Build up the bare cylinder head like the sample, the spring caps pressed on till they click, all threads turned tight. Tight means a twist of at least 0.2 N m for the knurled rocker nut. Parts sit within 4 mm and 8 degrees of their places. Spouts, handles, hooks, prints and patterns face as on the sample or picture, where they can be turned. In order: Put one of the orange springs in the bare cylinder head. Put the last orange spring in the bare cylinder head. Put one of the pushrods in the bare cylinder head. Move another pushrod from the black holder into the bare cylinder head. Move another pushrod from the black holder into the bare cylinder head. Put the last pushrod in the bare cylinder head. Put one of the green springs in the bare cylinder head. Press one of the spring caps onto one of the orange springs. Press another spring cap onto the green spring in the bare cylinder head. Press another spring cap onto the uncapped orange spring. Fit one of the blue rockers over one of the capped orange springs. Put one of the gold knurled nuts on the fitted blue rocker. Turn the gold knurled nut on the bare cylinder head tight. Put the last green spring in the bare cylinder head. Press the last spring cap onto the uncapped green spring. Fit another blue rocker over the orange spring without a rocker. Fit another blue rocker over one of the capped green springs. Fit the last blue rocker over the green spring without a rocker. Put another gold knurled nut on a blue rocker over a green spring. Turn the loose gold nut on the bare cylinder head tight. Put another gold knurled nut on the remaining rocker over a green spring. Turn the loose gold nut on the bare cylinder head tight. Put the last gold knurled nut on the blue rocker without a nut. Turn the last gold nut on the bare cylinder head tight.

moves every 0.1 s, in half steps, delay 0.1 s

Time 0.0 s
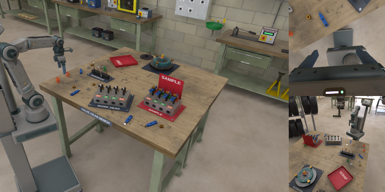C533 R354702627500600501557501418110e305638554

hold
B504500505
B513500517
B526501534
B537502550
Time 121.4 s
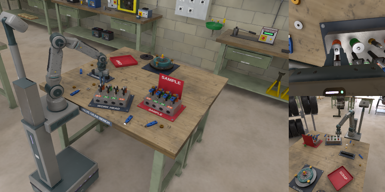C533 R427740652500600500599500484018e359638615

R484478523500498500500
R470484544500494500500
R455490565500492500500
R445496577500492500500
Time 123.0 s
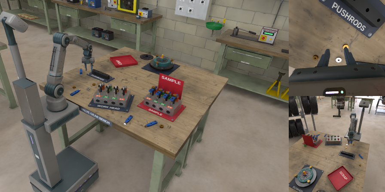C533 R384742712500600499600500509040e358644638

R443524584500490502500
R443526584502490502500
R442528582502490500500
R442532582502490500500
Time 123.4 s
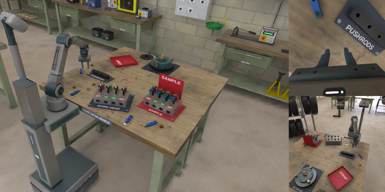C533 R371747731500600500599500516040e357652653

R444536582500490500500
R448540579500490500500
R452546568502492500500
R461548554502494500500
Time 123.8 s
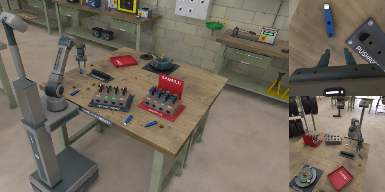C533 R358755749500600499597500524040e354663668

R478540533
R490528514
R499514504
R500504500
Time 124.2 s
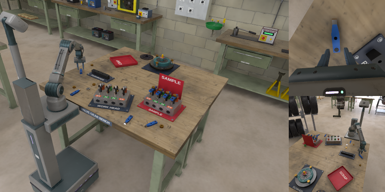C533 R352764757500600500596500526040e352672676

R500500500500498500500
hold
hold
R500512498500502500500
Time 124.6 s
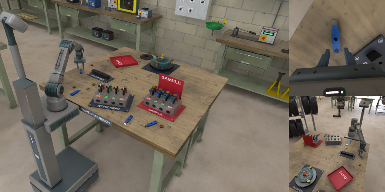C533 R352764757500600500596500527040e352672676

R500526498500504500500
R498538498500504500500
R498540500
R500532500
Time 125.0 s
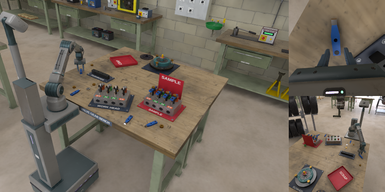C533 R352770757500600500597500525040e352674678

R500522500
R500510498
hold
R500502500
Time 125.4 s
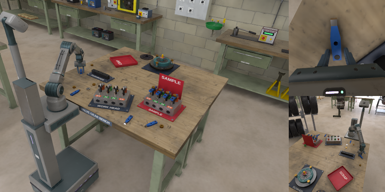C533 R352774757500600500597500525040e352675679

hold
R500500500
R500486500
R500470500500504500500
R500466500500518500500
R500476502500534500500
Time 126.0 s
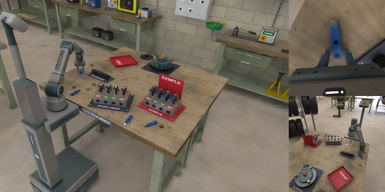C533 R352771757500600500597500524040e352674678

R501486504500550500500
R501490504500562500500
R501492504500566498500
R499494504500566498500
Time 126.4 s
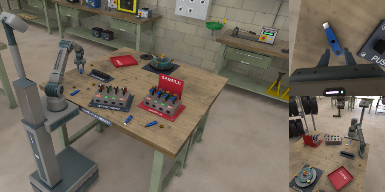C533 R352767757500600500599500488040e349673677

R499496504500566500500
R500496502502566500500
R498496502502566500500
R498496502500566500500
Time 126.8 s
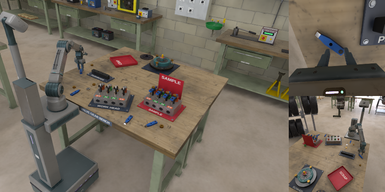C533 R352766758500600500581500442040e345673678

R499498504500566500500
R501498504500566498500
R499496504500566498500
R499496504500566500500
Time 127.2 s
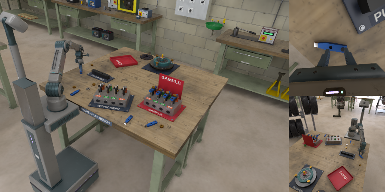C533 R352765759500600500537500407040e340674679

R499498504500566500500
R500498502500566500500
R498498502500566500500
R501498504502566498500
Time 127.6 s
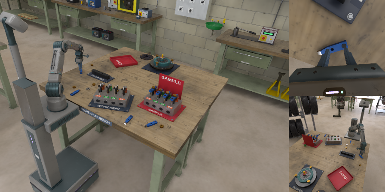C533 R351765760500600500488500401040e337676679

R499498504502566498500
R499498504500566500500
R501498504500566500500
R501498504500566500500
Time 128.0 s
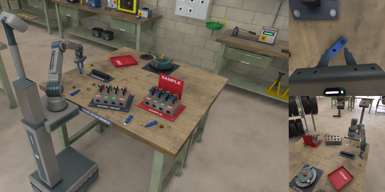C533 R351764761500600500446500416040e334677680

R499498504500566500500
R498498502500564498500
R500500502500562498500
R499500504500556500500
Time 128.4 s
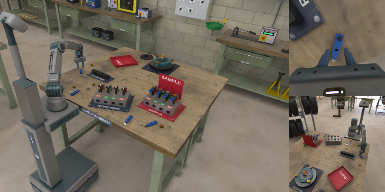C533 R351764762500600500413500452040e331679681

R500500502502536500500
hold
hold
hold
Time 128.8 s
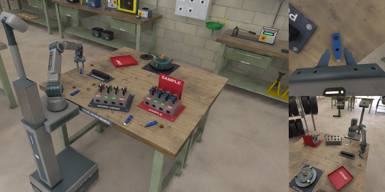C533 R351764762500600500403500478040e329680681

R500498500498470500500
R500498498498442500500e506496499
R503496495500432500500
R501498494500430502500
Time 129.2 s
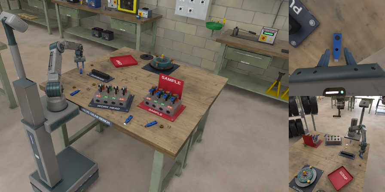C533 R351764762500600500410500457040e330679681

R501498496500430502500
R501500496500430500500
R501500496500430500500
R501498494500430500500
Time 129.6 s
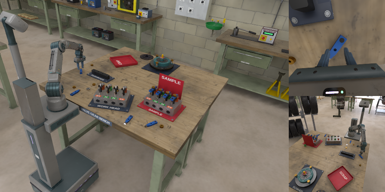C533 R351764761500600500444500417040e333677680

R503500493498430500500
R501500496498430502500
R500500498500430502500
R501498496500430500500
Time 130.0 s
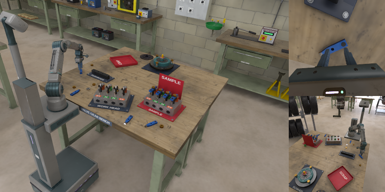C533 R351764760500600500494500400040e337675679

R501498494500430500500
R501500496500430502500
R503502495498432500500
R501500496500432500500
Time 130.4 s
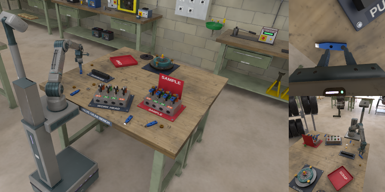C533 R351764759500600500546500411040e341673678

R499500496500430502500
R501498494500430502500
R503500495500430500500
R501500496500430500500
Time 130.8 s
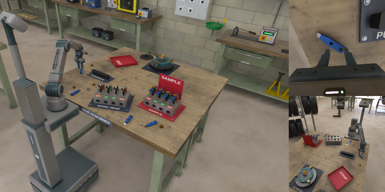C533 R352764758500600500584500446040e345672677

R501502496498430500500
R501502496498430500500
R501502496500434500500
R501502496500442500500
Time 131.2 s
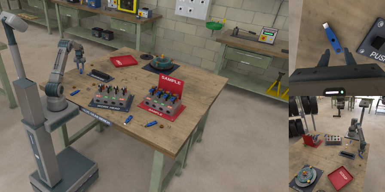C533 R352764757500600500600500497040e349672676

R499502496500464500500
hold
R500500500500498500500
hold
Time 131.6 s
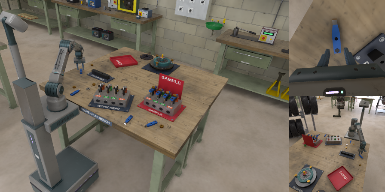C533 R352764757500600500597500525040e351671676

hold
R502512500
R502524500
R502536500
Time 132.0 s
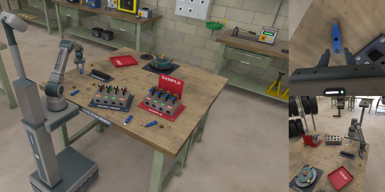C533 R352766757500600500597500525040e351672676

R502540500
R502534500
R502522500
R500510498
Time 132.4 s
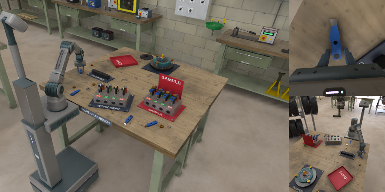C533 R352774757500600500597500525040e352675678

hold
hold
R500486500
R500470500500504500500
R500466500500520500500
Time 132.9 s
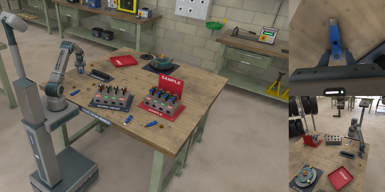C533 R353773757500600500597500525040e352675678

R500474500500540500500
R499484504500558500500
R499490504500568500500
R499494504500570500500
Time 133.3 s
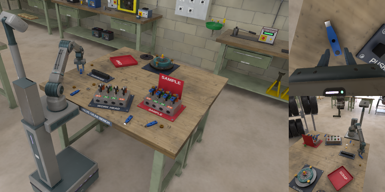C533 R352768757500600500600500497040e350673677

R501496504500570500500
R501496504500570498500
R501496504500570498500
R499496504500570500500
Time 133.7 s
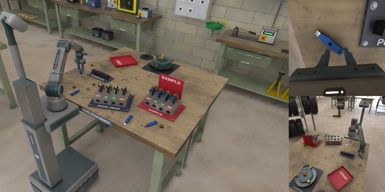C533 R352766758500600500581500441040e344673678

R500496502500570500500
R500496502500572500500
R499496504502572498500
R501498504502570498500
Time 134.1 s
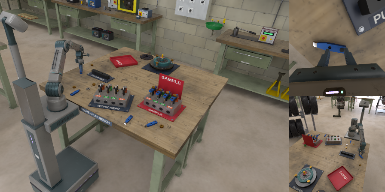C533 R352766759499600500545500411040e341674678

R501498504500570500500
R501496504500570500500
R499496504500570500500
R498498502500570498500
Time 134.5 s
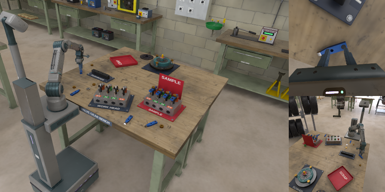C533 R352765760500600500487500401040e337675679

R501498504500570498500
R501498504502572500500
R501498504502572500500
R500498502500570500500
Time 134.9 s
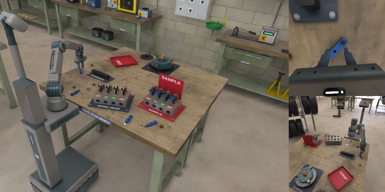C533 R352765761500600500443500418040e334676680

R499498504500568500500
R501500504500568498500
R500502502500562498500
R500502500500538500500
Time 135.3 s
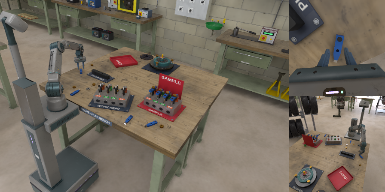C533 R352764761500600500409500458040e330679681

R500498500
hold
hold
R500498500500470500500e500500498
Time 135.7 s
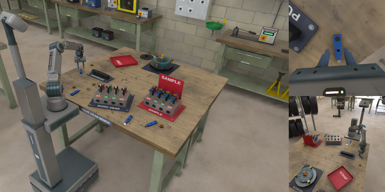C533 R352764761500600500403500474040e329679681

R500498498500442500500
R499498496500432500500
R501498496500432500500
R502498498500430502500
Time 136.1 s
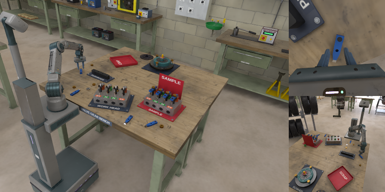C533 R352764761500600500418500443040e330678680

R500498498500430502500
R502498498500430500500
R499500496498430500500
R499500496498432500500
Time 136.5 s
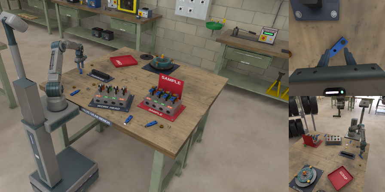C533 R352764761500600500458500409040e334676679

R500500498500432500500
R501500496500430502500
R501500496500430502500
R502500498500430500500
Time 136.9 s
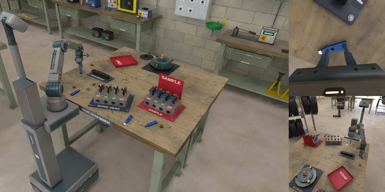C533 R352764760500600500517500401040e339674678

R500500498500430500500
R499500496498432500500
R501500496498432500500
R502500498500430502500
